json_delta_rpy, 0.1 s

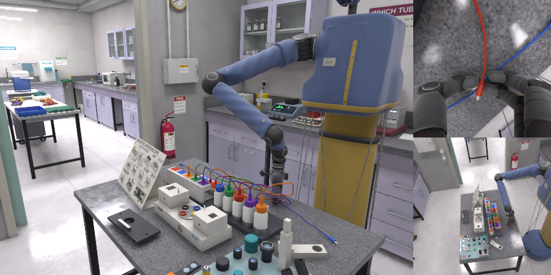R 497 -119 2, 0 -1 -100, -90 -43 1, 13, tips 0 -18 158, 15 21 158, -15 13 160. Base. Camera 1669 499 690, -71 -65 -27, -68 74 -1

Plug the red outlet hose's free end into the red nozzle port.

{"arm": {"position": {"x": -0.2, "y": 0.5, "z": 0.4}, "grip": 0.02, "thumb": {"thumb_x": 0.0, "thumb_y": 1.7, "thumb_z": -2.2}, "index": {"index_x": 0.0, "index_y": -2.0, "index_z": -1.0}, "middle": {"middle_x": 0.0, "middle_y": -1.8, "middle_z": -1.1}}}
